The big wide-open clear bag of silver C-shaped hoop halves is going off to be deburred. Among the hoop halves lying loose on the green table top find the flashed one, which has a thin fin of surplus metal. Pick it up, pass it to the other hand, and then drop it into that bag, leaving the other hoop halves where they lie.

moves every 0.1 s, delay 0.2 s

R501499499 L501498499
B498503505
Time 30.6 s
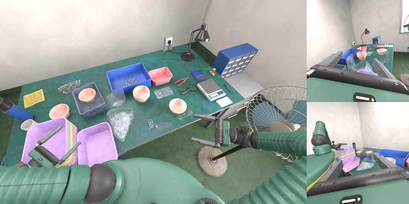C555 R550639311404507527526492596110e597566261 L398652306553507585576540449110e394576249

B492509516
B485517531
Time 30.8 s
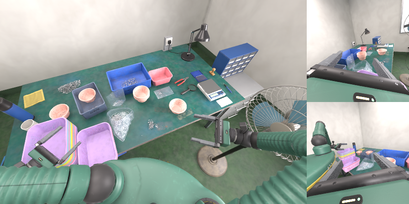C555 R550639311404507527526492596110e597566261 L398652306553507585576540449110e394576249

B477525546
B471531558
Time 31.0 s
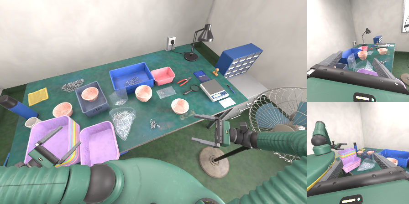C556 R549640311404507527526492596110e596566260 L397652306553508585576540449110e393576250

B468535565
B466536568
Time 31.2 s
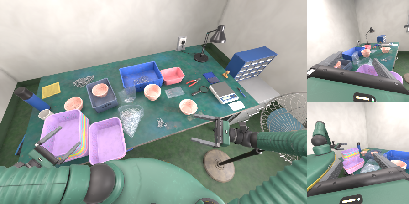C555 R549640311404507527526492596110e596566259 L397652306553508585576540449110e393576252

L500499499 B466535568
B469532563
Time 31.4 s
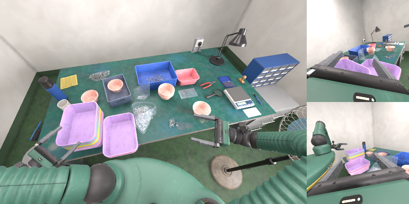C555 R549639311404507526526492596110e595565261 L397652306553507585576540449110e392576249

B474527554
B479521541
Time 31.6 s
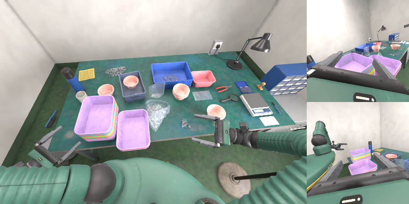C556 R551639311404508527526492596110e601566259 L399653306553507585576539449110e398576252

B487514527
hold
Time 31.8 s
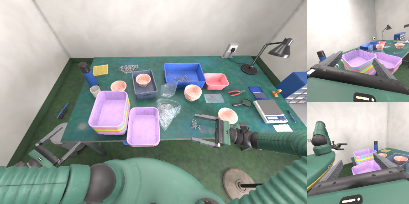C555 R551639311404508527526492596110e601566260 L400653306553507585576539449110e398576252

hold
hold
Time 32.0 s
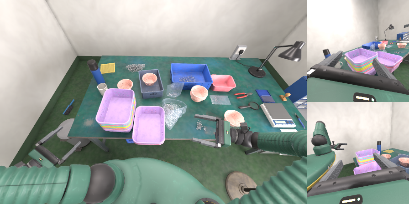C555 R552639311404508527526492596110e601566261 L400653306553507585576539449110e398575250

hold
hold
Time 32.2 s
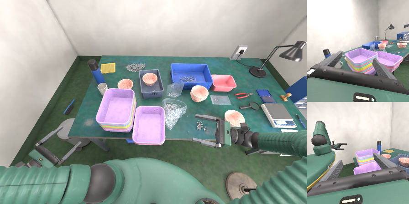C555 R552639311404507527526492596110e598566260 L400652306553507585576540449110e396575249

hold
hold
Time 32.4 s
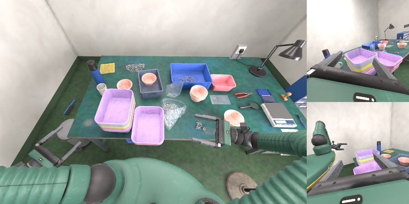C555 R551640311404507527526492596110e596566261 L399652306553508585576540449110e393575249

hold
hold
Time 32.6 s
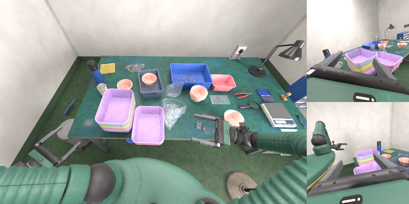C555 R550639311404507527526492596110e597566261 L398652306553507585576540449110e394576250

hold
hold
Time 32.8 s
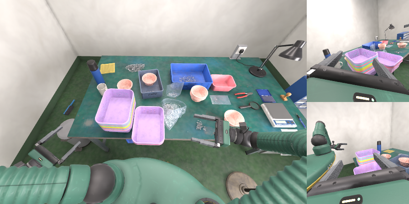C555 R550639311404508527526492596110e597566261 L399652306553507585576539449110e394576249

R503503502499502499500 L506499508499501499497
R507509507497505498494 L512499519497501499491
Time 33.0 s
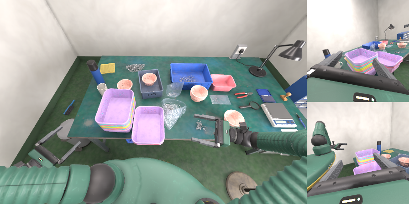C555 R550639311404507527526492596110e597566261 L398652306553507585576540449110e394576249

R511515512495508497500 L520500532494502498500
R514519516493510495496 L525500540492503498495
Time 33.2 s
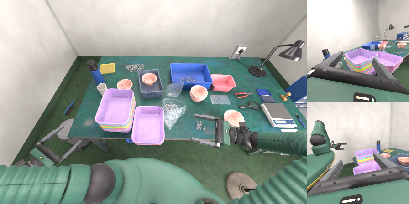C555 R551640312404508528527492596110e597566261 L399652308553507584576539448107e394576250

R515521517493511495500 L527500544492504497500
R515521517493512495497 L527501544492503497494
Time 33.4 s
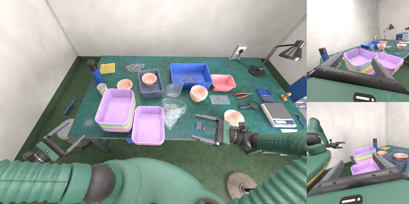C555 R553644315407512534534496594100e598567261 L404653316555511583576534445096e395573254

R514521516493512494500 L528501543492503497500
R514521516492511494496 L529501542492503497494
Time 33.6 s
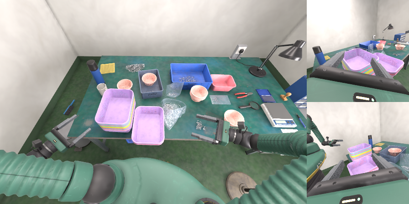C555 R556649319410517540541500591097e598567262 L410653326558514580575529441090e397571260

R515522516492511494500 L532503539492503497500
R515522516493511494496 L537505536491503498494
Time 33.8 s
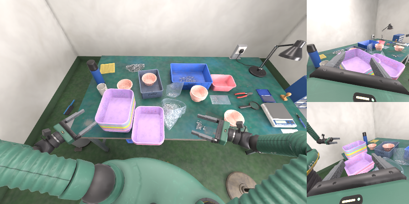C555 R559654322415523547548502587093e598567262 L416654335560517578574524437084e399570265

R515521515493512494500 L541506531491503498500
R516521515493512495496 L544507527492503497495
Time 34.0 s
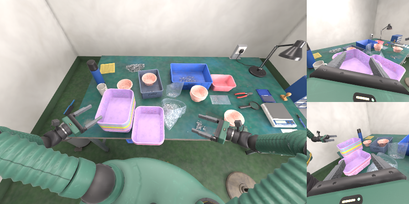C555 R562658326420530552555505583089e598568263 L422655343562521575573519434078e402569271

R516521515493512495500 L546508523493502497500
R515521515493511494496 L546509522492502498494
